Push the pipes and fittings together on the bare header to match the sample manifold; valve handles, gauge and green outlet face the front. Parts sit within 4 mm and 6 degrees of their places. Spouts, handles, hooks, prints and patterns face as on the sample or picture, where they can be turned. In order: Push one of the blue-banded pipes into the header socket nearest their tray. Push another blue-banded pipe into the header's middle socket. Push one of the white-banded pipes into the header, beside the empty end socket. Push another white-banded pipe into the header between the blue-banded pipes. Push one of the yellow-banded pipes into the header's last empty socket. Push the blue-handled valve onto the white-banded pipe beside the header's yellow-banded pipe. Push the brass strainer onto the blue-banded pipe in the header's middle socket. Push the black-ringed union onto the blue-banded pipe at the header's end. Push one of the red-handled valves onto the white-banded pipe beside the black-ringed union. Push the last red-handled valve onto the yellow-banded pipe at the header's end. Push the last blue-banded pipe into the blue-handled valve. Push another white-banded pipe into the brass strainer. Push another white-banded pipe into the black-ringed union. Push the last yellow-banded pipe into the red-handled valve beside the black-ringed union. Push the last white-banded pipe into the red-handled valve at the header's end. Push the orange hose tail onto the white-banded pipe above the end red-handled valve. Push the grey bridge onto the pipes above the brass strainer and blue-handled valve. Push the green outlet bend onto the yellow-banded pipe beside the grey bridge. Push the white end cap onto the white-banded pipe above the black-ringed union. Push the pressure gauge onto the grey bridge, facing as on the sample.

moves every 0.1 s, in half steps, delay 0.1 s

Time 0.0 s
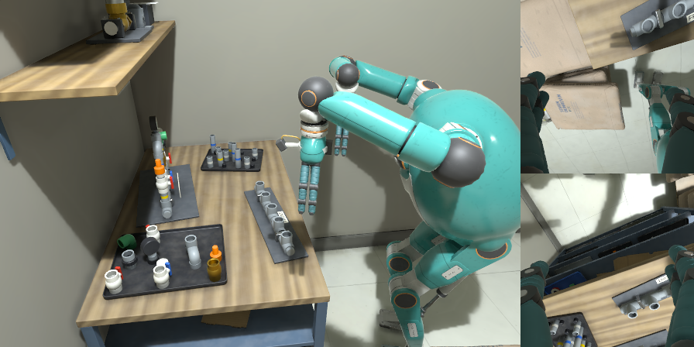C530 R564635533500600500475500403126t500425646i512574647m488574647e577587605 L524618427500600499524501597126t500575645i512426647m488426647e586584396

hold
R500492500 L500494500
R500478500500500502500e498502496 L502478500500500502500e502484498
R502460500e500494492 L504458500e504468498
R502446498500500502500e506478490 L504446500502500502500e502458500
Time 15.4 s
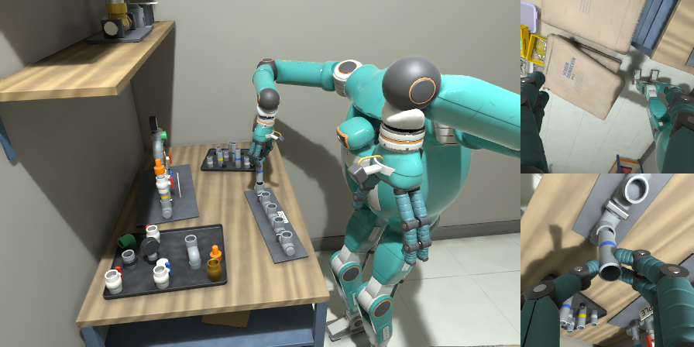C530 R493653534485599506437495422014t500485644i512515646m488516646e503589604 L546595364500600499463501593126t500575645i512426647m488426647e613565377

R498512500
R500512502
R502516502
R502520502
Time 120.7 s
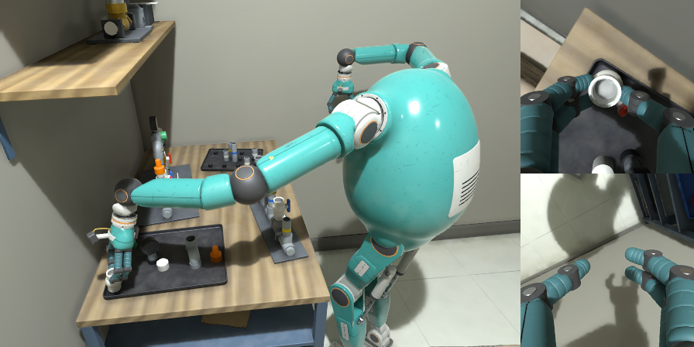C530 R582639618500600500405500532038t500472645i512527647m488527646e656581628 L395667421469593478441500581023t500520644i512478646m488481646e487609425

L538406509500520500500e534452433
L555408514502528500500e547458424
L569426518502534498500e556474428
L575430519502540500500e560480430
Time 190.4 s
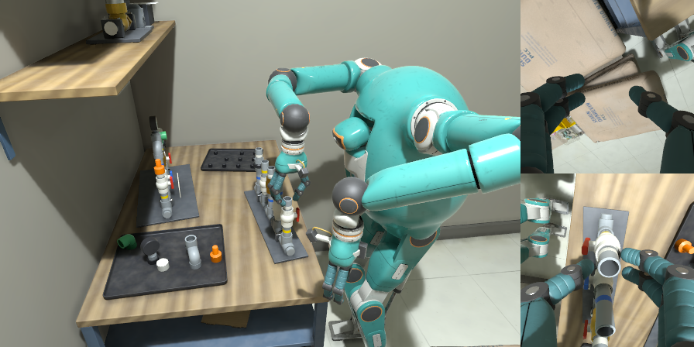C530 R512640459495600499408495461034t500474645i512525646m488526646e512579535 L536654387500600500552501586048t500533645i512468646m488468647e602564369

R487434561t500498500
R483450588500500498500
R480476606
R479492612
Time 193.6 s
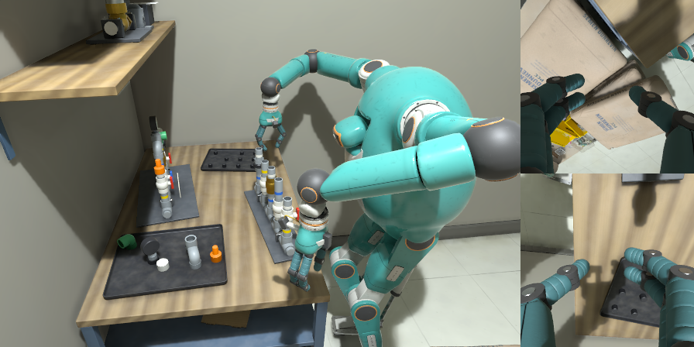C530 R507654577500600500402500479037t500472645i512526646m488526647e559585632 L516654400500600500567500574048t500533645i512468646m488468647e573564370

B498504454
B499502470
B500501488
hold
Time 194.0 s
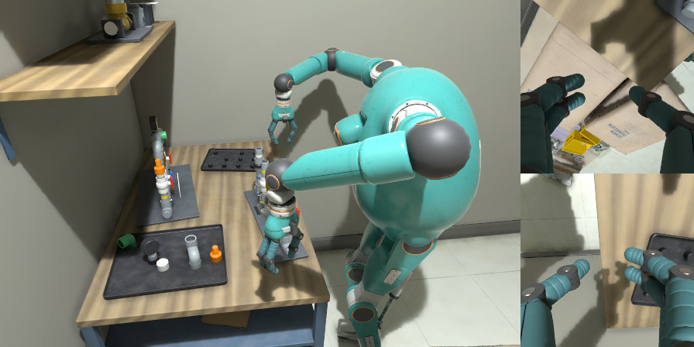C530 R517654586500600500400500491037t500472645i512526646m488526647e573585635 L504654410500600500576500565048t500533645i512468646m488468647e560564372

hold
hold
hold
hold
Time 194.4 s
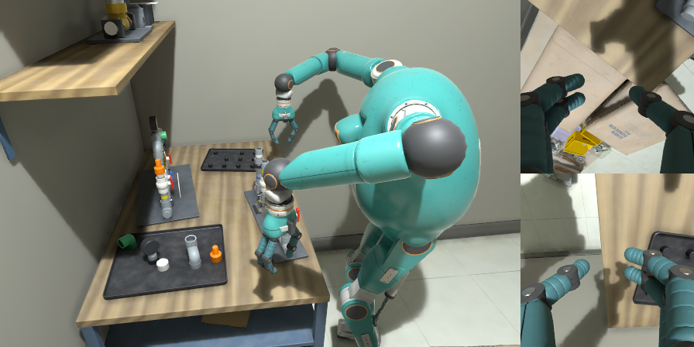C530 R517654586500600500400500491037t500472645i512526646m488526647e572585635 L505654409500600500576500565048t500533645i512468646m488468647e561564372

hold
E509498
E531495
E558491
E574489
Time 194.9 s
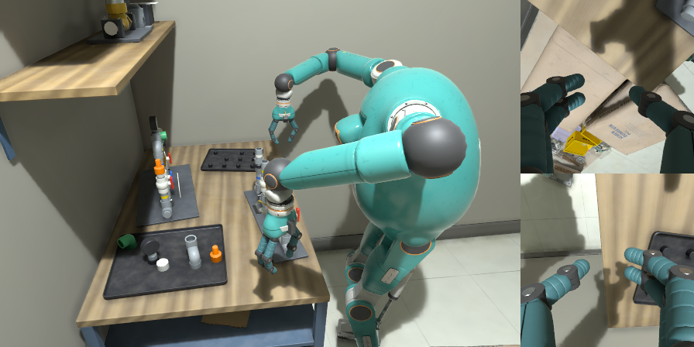C530 R517654586500600500400500491037t500472645i512526646m488526647e572585635 L505654409500600500576500565048t500533645i512468646m488468647e561564372

E567490
E543493
hold
hold
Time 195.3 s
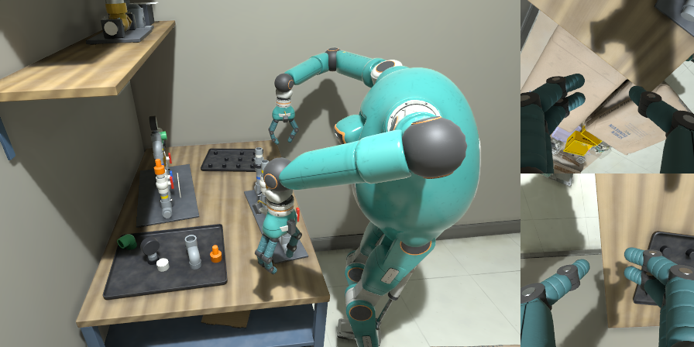C530 R517654586500600500400500491037t500472645i512526646m488526647e572585635 L504654409500600500576500565048t500533645i512468646m488468647e561564372

hold
hold
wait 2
L490500508500496500500
L480500518500488500500
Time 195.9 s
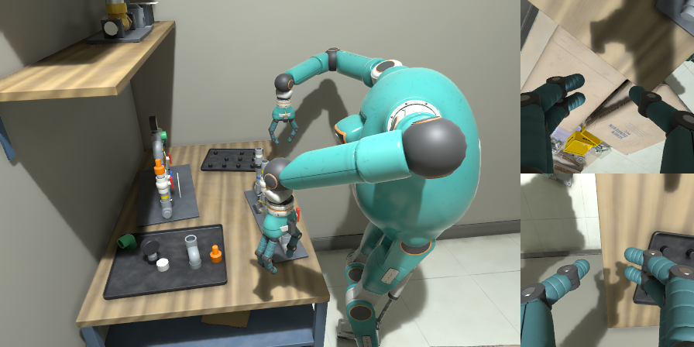C530 R517654586500600500400500491037t500472645i512526646m488526647e572585635 L504654410500600500575501566048t500533645i512468646m488468647e560566371

L462500535500480500500
L443500549500472498500
L428502561500464498500
L423500568498460500500
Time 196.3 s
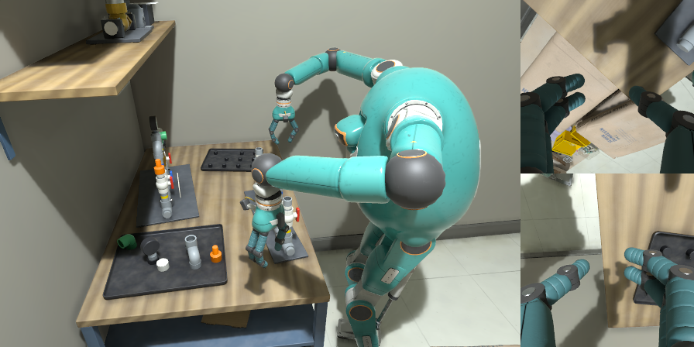C530 R517654586500600500400500491037t500472645i512526646m488526647e572585635 L494654418500600500562500578048t500533645i512468646m488468647e549587372

L420500571498458500500
L422500570498458500500
L422508572500456500500
L422520570500458500500
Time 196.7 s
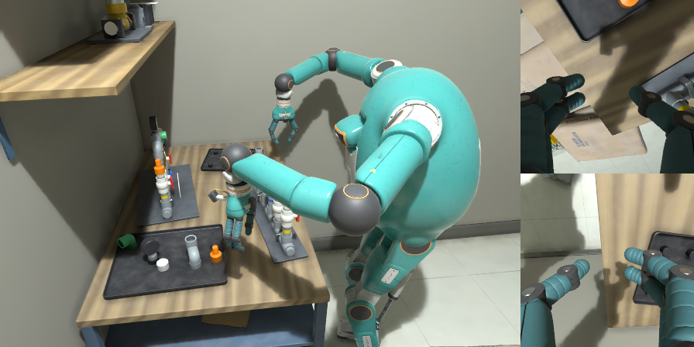C530 R517654586500600500400500491037t500472645i512526646m488526647e572585635 L477654433501600500534500594048t500533645i512468646m488468647e530602386

L428536563500462500500
L438546555500466502500
L455540540500476502500
L473526523500486502500
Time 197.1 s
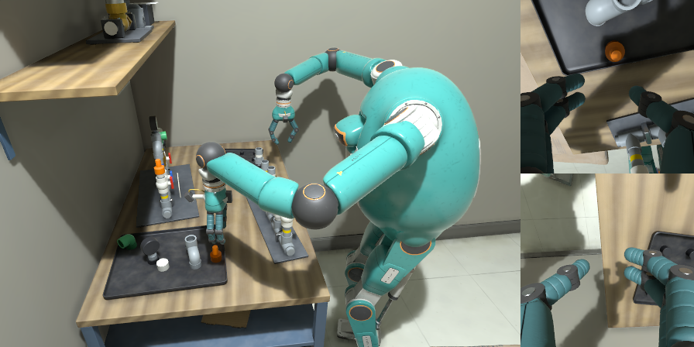C530 R517654586500600500400500491037t500472645i512526646m488526647e572585635 L461663447501600500505500600048t500533645i512468646m488468647e518609401

L488512508500494502500
hold
L500500500
hold
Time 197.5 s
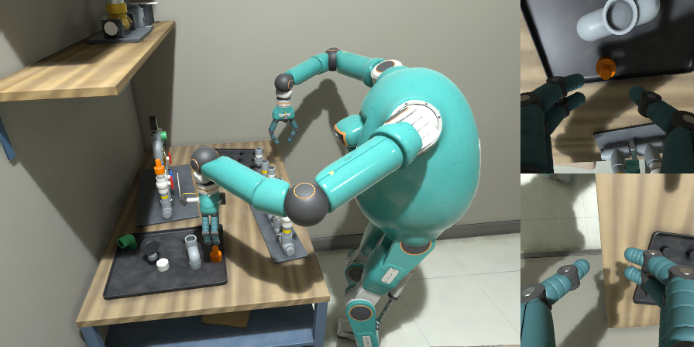C530 R517654586500600500400500491037t500472645i512526646m488526647e572585635 L459664448500600500502500600048t500533645i512468646m488468647e518610403

L500504500
L498520500
L498538498
L498544498
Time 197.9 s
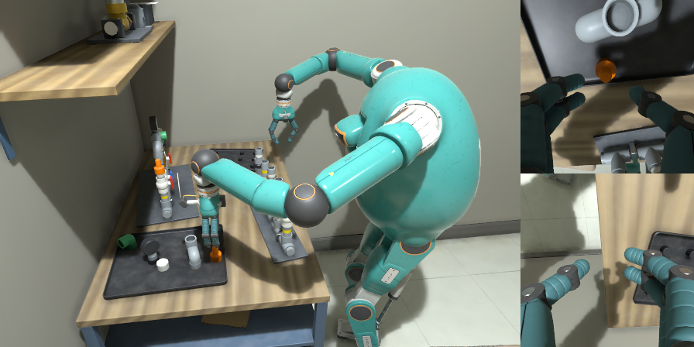C530 R517654586500600500400500491037t500472645i512526646m488526647e572585635 L459669448500600500502500600048t500533645i512468646m488468647e518612403

L498542500
L498538500
L500534500
L500532498
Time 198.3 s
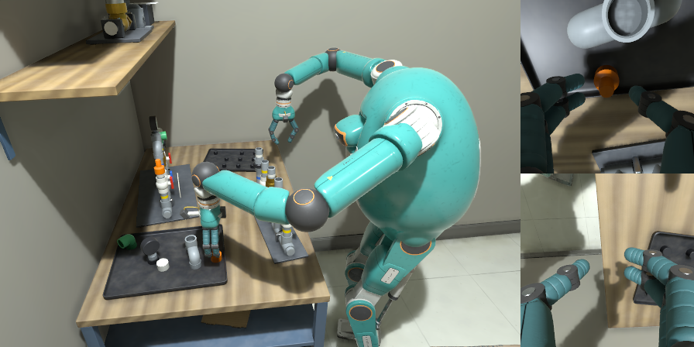C530 R517654586500600500400500491037t500472645i512526646m488526647e572585635 L459678448500600500502500600048t500533645i512468646m488468647e519615404

L500530500
L500524500
L500518500
L500510500
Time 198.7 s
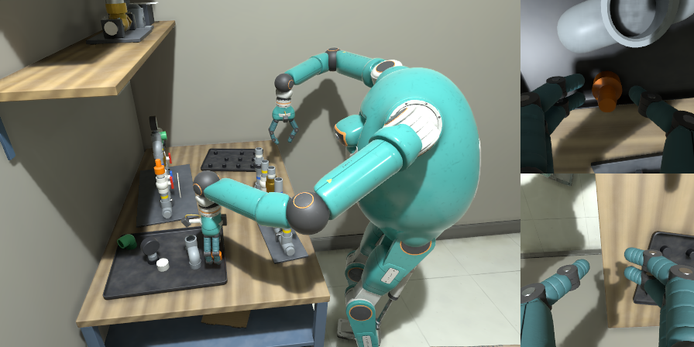C530 R517654586500600500400500491037t500472645i512526646m488526647e572585635 L459683448500600500502500600048t500533645i512468646m488468647e519618405

L500504500500498500500
L500500500
hold
Lt500496500i500504500m500505499
Lt500488500i500512500m500513499
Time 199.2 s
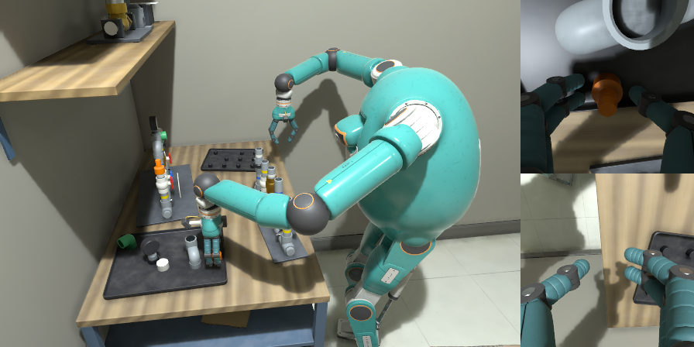C530 R517654586500600500400500491037t500472645i512526646m488526647e572585635 L459683448500600500501500600047t500532645i512468646m488468647e519618405

Lm500512500
Lt500489500i500512500m500512500
Lt500496499i500503499m500503499
Lt500485494i500510496m500510496
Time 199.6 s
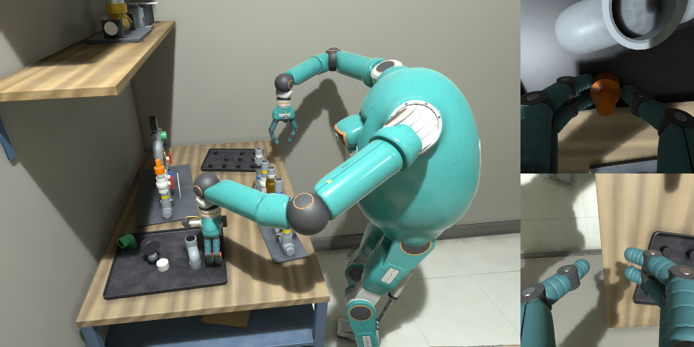C530 R517654586500600500400500491037t500472645i512526646m488526647e572585635 L459683448500600500501500600027t500523646i512479647m488479647e519618405

Lt500474487i500519492m500519492
Lt500470484i500523490m500523490
hold
Li500524491m500524491
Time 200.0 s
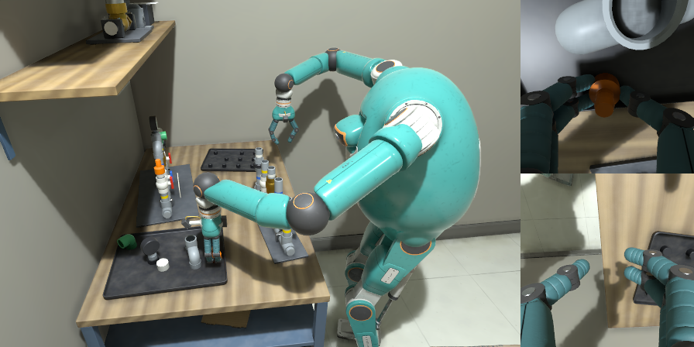C530 R517654586500600500400500491037t500472645i512526646m488526647e572585635 L459683448500600500501500600023t500519644i512479646m488480646e519618405

Lt500472486m500524490
Li500524490
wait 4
L500498500
L500488500
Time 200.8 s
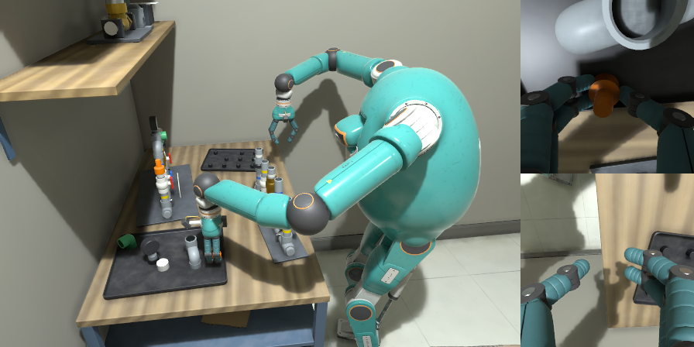C530 R517654586500600500400500491037t500472645i512526646m488526647e572585635 L459683448500600500501500600023t500519644i512479646m488480646e519618405

L500472500
L500446500
L502424500
L516408503500502500500
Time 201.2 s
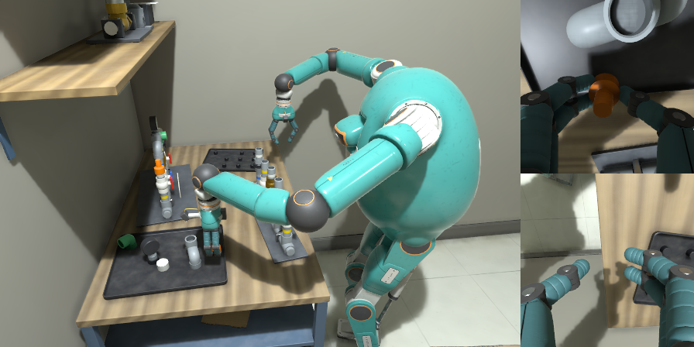C530 R517654586500600500400500491037t500472645i512526646m488526647e572585635 L459672448500600500501500600023t500519644i512479646m488480646e518613403

L534402505
L562398509500504500500
L585398513500506498500
L601398515500506498500e521442457
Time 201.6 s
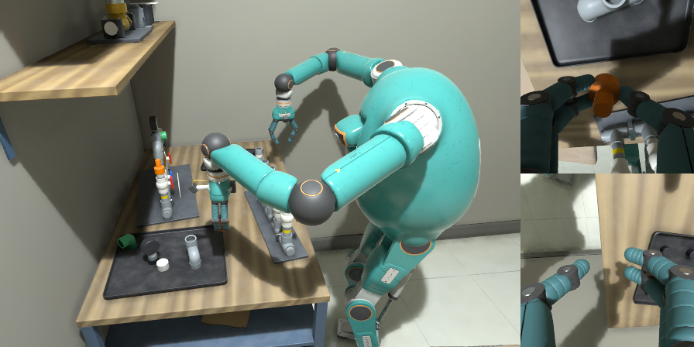C530 R517654586500600500400500491037t500472645i512526646m488526647e572585635 L474647450499600500505500600023t500519644i512479646m488480646e521603395

L609404516500506498500e523422458
L615422518500506498500e526430464
L614440519500506498500e523452476
L605468517501506496500e518474483
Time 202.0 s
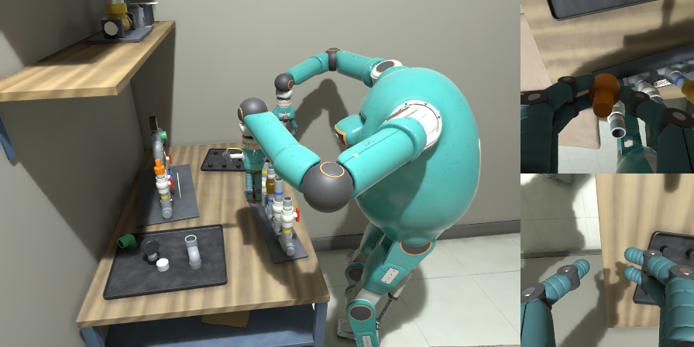C530 R517654586500600500400500491037t500472645i512526646m488526647e572585635 L499631454498600500510500600023t500519644i512479646m488480646e526589387

L591488515501504496500
L567498512501504496500
L542500507
L520502504
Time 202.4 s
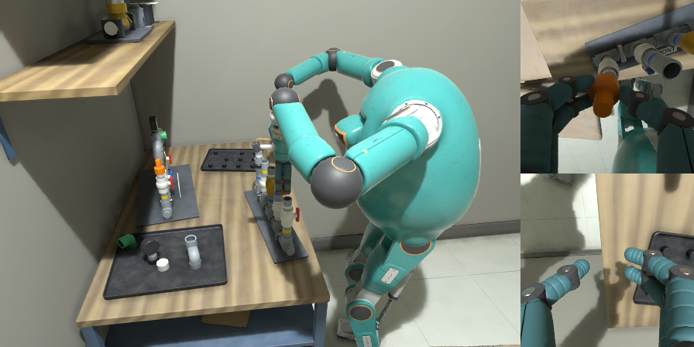C530 R517654586500600500400500491037t500472645i512526646m488526647e572585635 L512631456500600500512500599023t500519644i512479646m488480646e529587385

hold
L500500502
hold
L500502500
